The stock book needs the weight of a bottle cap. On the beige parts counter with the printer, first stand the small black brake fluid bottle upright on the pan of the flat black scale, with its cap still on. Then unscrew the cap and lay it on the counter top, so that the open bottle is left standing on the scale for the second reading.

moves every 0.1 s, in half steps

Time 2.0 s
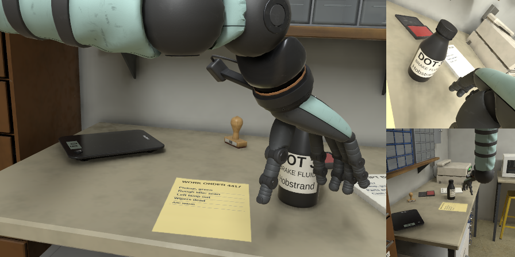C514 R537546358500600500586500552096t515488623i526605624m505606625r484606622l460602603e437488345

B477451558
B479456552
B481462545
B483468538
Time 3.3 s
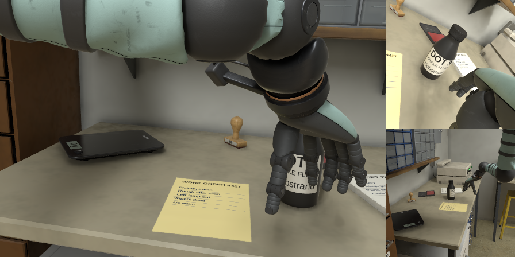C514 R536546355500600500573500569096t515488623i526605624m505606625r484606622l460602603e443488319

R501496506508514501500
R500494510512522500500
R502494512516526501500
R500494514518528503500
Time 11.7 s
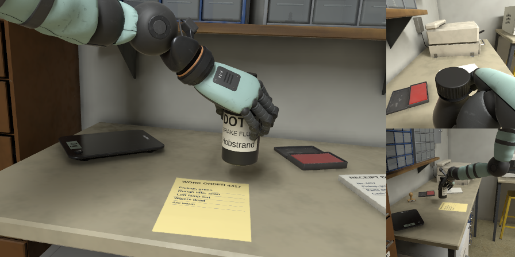C514 R523534410522576561594500466054t515513624i523579625m505584625r486583621l466575609e430478330

R416498553502478500500
R416496553502480500500
R416496553500480500500
R417496551500478500500
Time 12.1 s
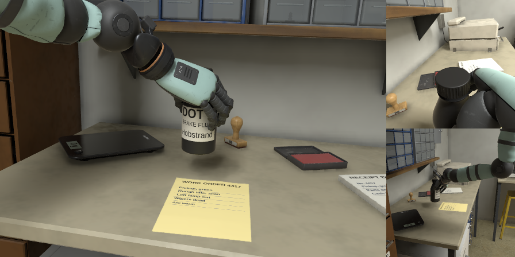C514 R504533422512576564598500482054t515513624i523579625m505584625r486583621l466575609e425478328

R416496553500478500500
R416496553500480500500
R416496553500480502500
R416496553500478502500
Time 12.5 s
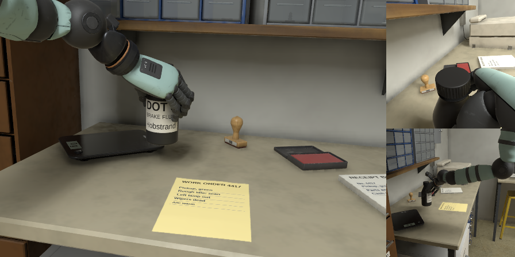C514 R484533434502576565600500497054t515513624i523579625m505584625r486583621l466575609e423478328

R418496554500478500500
R419498552500480500500
R423502550500482500500
R430510545500484500500
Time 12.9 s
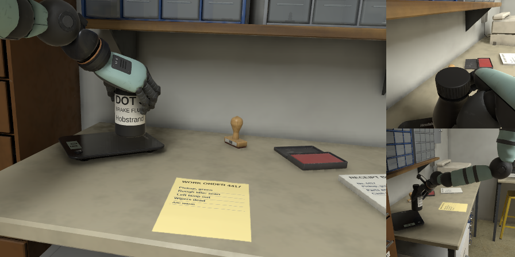C514 R466533445492576565599500513054t515513624i523579625m505584625r486583621l466575609e422478331

R448518532
R466518521500496502500
R484512510
hold
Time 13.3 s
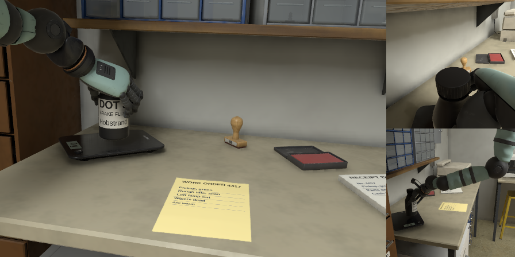C514 R457537450488576564599501517054t515513624i523579625m505584625r486583621l466575609e421477335

hold
hold
hold
hold
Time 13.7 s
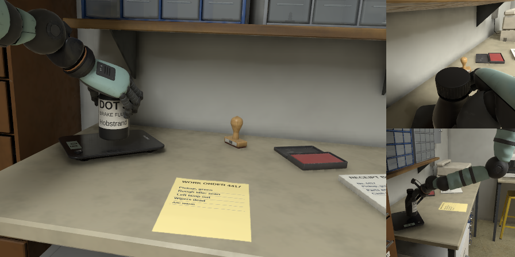C514 R458537450488576564599501517054t515513624i523579625m505584625r486583621l466575609e421477335

R502498502
hold
hold
R500498500
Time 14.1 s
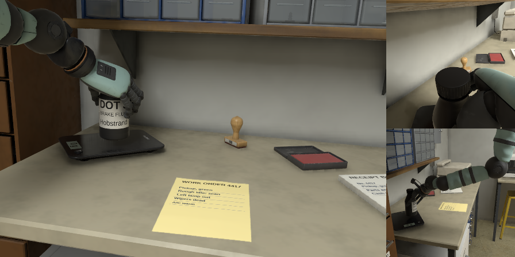C514 R458537451488576564599501517054t515513624i523579625m505584625r486583621l466575609e421477335

hold
hold
R500510500
R500520500
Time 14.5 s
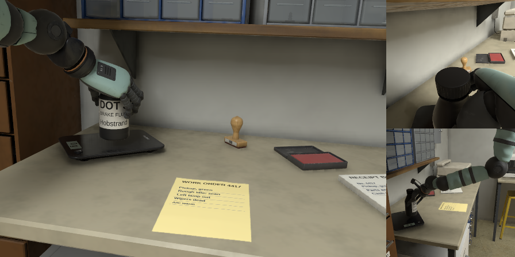C514 R458538451488576564599501517054t515513624i523579625m505584625r486583621l466575609e421477336

R500522500
R500518500
R500510500
hold
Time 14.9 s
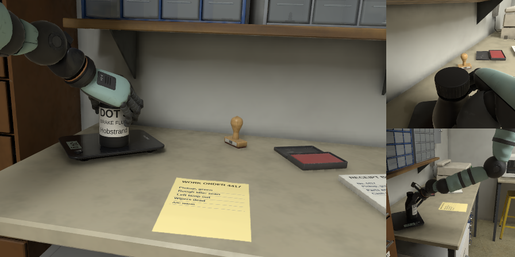C514 R458542451488576564599501517054t515513624i523579625m505584625r486583621l466575609e421477337

hold
R500502500t502537490i499480496m500489498r500494499
Rt501530494i499489498m500492498
Rt499505502i502514497m500504498r499503500l499505500
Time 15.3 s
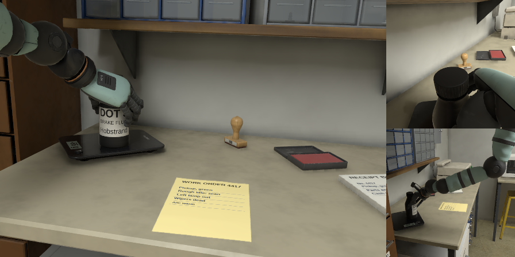C514 R458542451488576564599501517054t515513624i523579625m505584625r486583621l466575609e421477337

Rt499473497i504538489m500524494r498518497l496519497
R500500498t499455487i505547482m500542485r496539488l493532489
Rt501452481i504536485m500541483r496538485l491539479
Rt501474487i502516491m500526486r497526487
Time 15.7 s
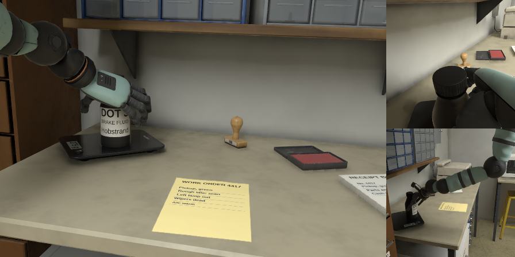C514 R458542451488576564599501517096t515480618i528625610m505623612r483618612l459607599e421477337

Rt500483490i501508495l497515487
Rr499508494l499505494
Ri500503497l499504495
Rl499504494
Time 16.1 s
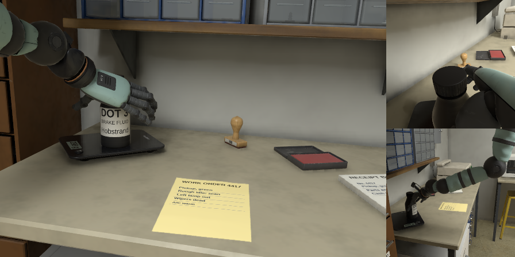C514 R458542451488576564599501517096t515465610i529632605m505633606r481632603l456622586e421477337

Rt500497497
Rt500498497
hold
Ri500499501m500499501r500500501l500500501
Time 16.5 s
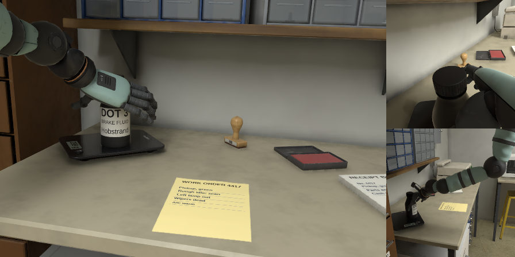C514 R458542451488576564599501517096t515463607i529632604m505633606r481633602l455625581e421477337

R500494500499496496500t500502501i499496504m500496504r500496504l501497504
R502488500496492489500t500505503i499495505m500495505r501495505l501496505
R502480498491488482500t500506504i499495505m500495505r501495505
R503472496487486478500t500505503i499495504m500495504r501495504l500499502
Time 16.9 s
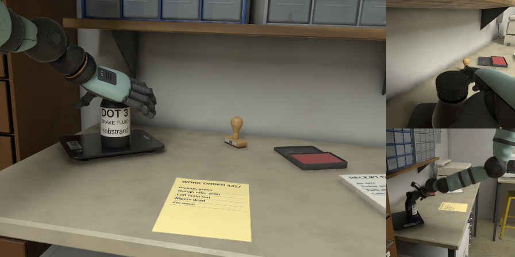C514 R458539450491579561597494523096t515467610i528628609m505628610r482628607l456621586e421477336

R503468496486484475500t500504503i500497502m500498501r500496503l501497504
R502466498484482475500t500501500m500499500r500499501l500499502
R502468500484482473500t500502501m500499500r500499501
R502472500486482473500t500508505i500496503m500497502r500496503l500498502
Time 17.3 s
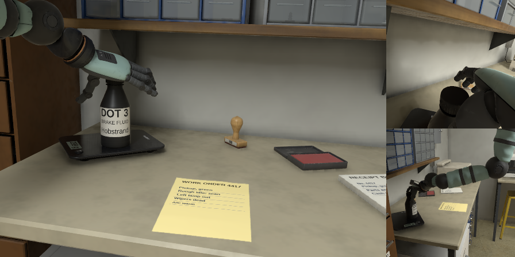C514 R459532449500586550591479537096t515470612i528625611m505626612r482625609l456620588e421477335

R501480506486482475500t500500502i500499501m500499501r500498502
R499490516484482475500t500500503i500496504m500496504r500497502l501496504
R496498524484482473500t499506504i500497502m500498501
R496504524486480473500t500497498i500500501m500501500r500499500l500501500
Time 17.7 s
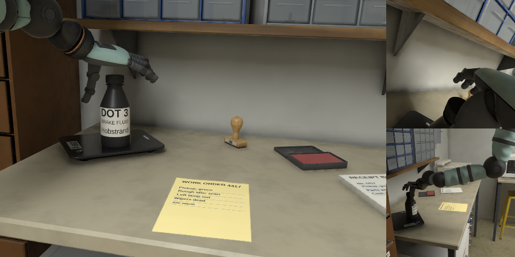C514 R459530452511591541579467552096t515474616i528621614m505622615r482622612l457616592e420477338

R496506524486480475500t500499500i500499501m500501500r500499501l500499501
R496506526486482475500t500505503i500495503m500497502
R496508524487486478500t500499500i500499501m500498502
R497514518491488482500i500501499
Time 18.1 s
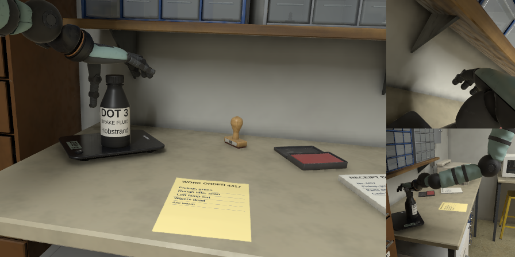C514 R459531457523591533564460566096t515477618i527618617m505621616r482621612l458614594e420475344

R498522510494492489500
R499528504i500501499
R500522500
R500510500500500500500
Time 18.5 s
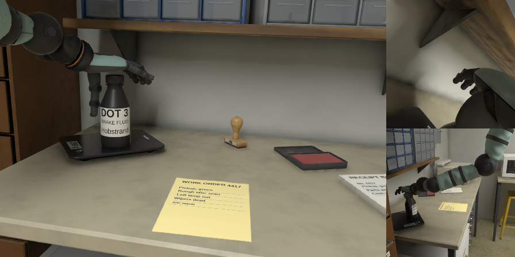C514 R459536458527591532559458569096t515473616i528621615m505622616r482621613l458614595e420474347

hold
hold
hold
hold
R500508498t500502501i500497502m500497502r500497502l501497502
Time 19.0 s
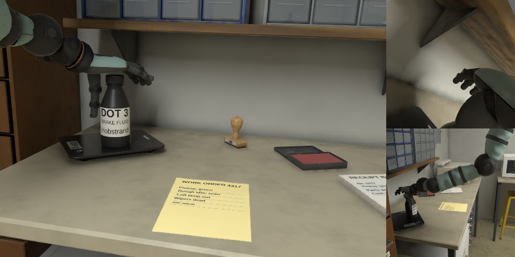C514 R459537458527591532559458569096t515472616i528621615m505622616r482621613l458614594e420474347

R500516498t500505502i499495504m500494504r501495504l501495504
R501520496m500494504
R499520496t500503501i499495503m500495503r500496503
R497522493502500500500
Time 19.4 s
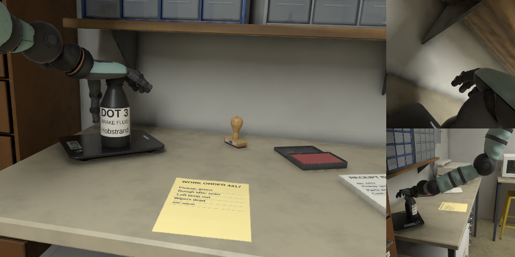C514 R459540458527591532559458569096t515477618i527615619m505615620r483615617l459607600e420474348

R496528487t500502500
R495536483i500498501m500499501
R493542479500498500500t500509504i500494503m500496501r501494503l501497502
R491544478502492500500t500502501i500498501m500497502r500496502l502493504
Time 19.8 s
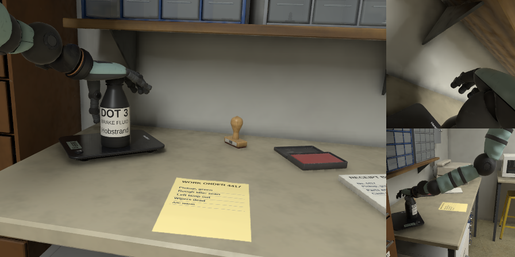C514 R458540458527590533558457570096t515481619i526610621m505612622r483612619l460605601e420474347

R491548478502486500500i500497502m500495503r501494503l502491505
R491548478502482500500t500496498i499495503m500493503r501493502l502492504
R490548476502482500500i499491504m500490502r501490502l501495502
R490550476502482500500i499489503m500489501r501490501l501495502
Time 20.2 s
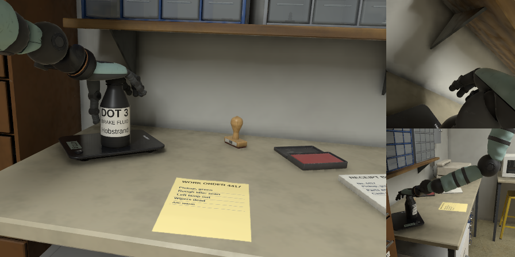C514 R457540458523591535549458576096t515478618i526604625m505603625r484602621l463591608e421476343

R488550476504480503500i499491502m500490501r501490500
R488550476504480503500i499492501m500490501r501490500
R490550476504480501500i500495500m500495500r500495500
R488550476504480503500m500495500r500496500
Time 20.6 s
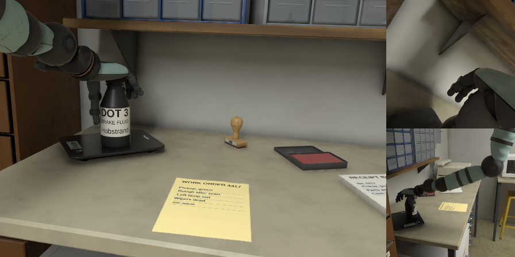C514 R456540458518591538537458583096t515477617i525594626m505593625r485592621l463589609e423477339

R488550476504482503500i500497500
R488552476504482503500t500503501i500499500m500499500
R488552476504480503500t500517506i499492501m500496500
R486552473501480504500t500501500i500500499m500499500
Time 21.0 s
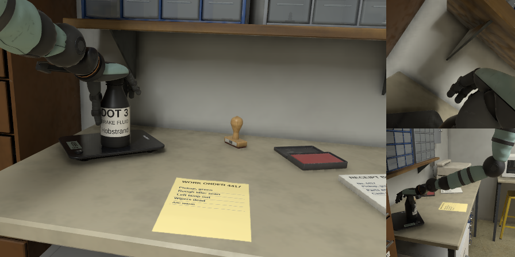C514 R455540457513591540525458587093t516481619i524589626m505589625r485590621l463589609e425477336

R486552473501480504500t499501501i500501500r500499500
R488550476503480505500t499516504i500495500m500497499r500496500l501497500
R488550476503480505500t499533506i499484500m500492499
R488550476503482505500t499543504i498478499m500489499
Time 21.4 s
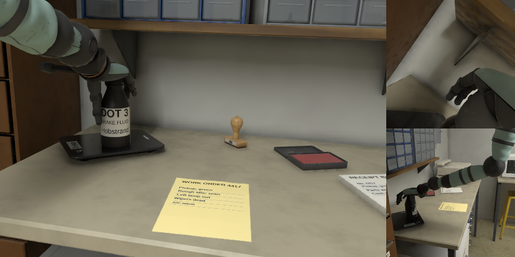C514 R454540456507591541513459590079t519487622i523580626m505584625r486587621l464583611e426477336

R488550476503482505500t498541502i499485499m500492499
R487548478505480505500t498549501i499490498m500495499r500503500l498507498
R489548480508480503500t494514501i502519500m500511501l499507498
R489548480510482504500t493512500
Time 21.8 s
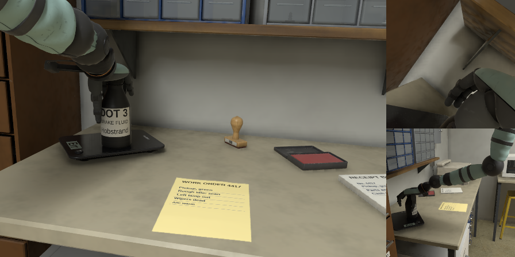C514 R452540455501592540500460592068t523498625i523578626m505584625r485589621l464587610e429477337

R489548480508482503500t492510499m500510501
R489548478506488503500t491513500
Rt486514499
Rt484514499
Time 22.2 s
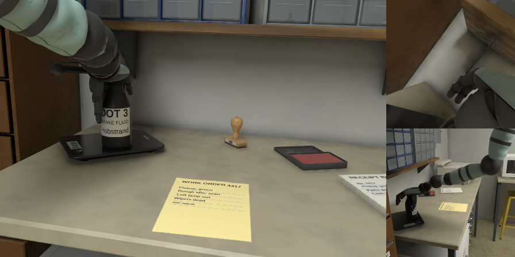C514 R452540455498591541495459591076t524499624i524589625m505590625r485590621l463587610e431476338

Rt483515499
Rt482514499i500502500m500502500r500503500l499504499
R489548480504492503500t483510500i501506500m500506500r499506500l498507497
R489546478504486503500t481506501i501509500m500509500r499509500l498508497
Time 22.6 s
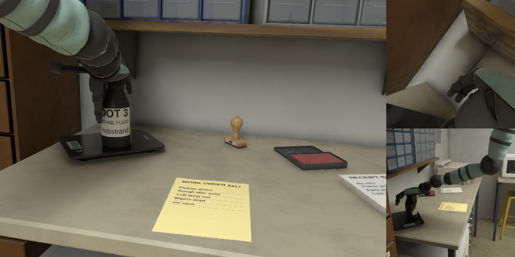C514 R452540455496591541492459591080t523499624i525593625m505594625r485594621l462592608e432476339

R488546476506482503500t480502501i501507501m500511500r499510500l498509496
R488544476506480503500t479497499i501507500m500511500r499510500l498508496
R490542476504480503500t479492496i501510497m500511498r499510499l498509495
R491540478504480503500t479486492i501512495m500511496r499511496
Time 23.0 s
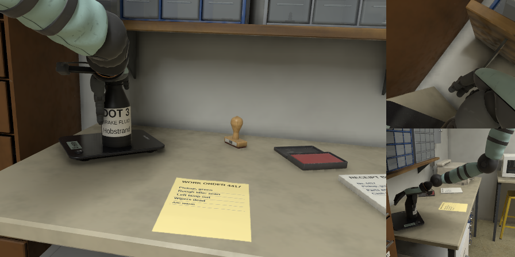C514 R451540454491591540481459589096t520494625i526605624m505607624r484607621l460602603e435475341

R491538480504480503500t480479488i501513493m500511494r499511495l498510493
R493534481502482502500t482481488i501510494m500509495r499509495l499506496
R495528483501486504500t488489491m500506496r499506496
R492524485503490505500t495492494l499504497
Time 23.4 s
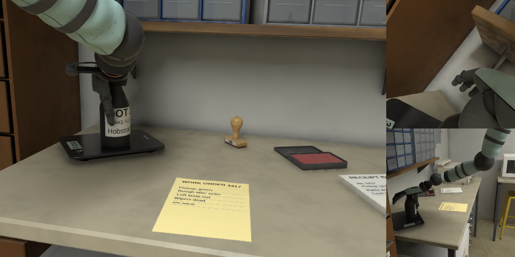C514 R451540453488591539471460587096t504481617i527616617m505618618r483617615l459609599e440473345

R495518491t497490494l499504497
R497512495501498504500t499489494i500501500
R498504498t507492497
R498494500t512502503l500501499
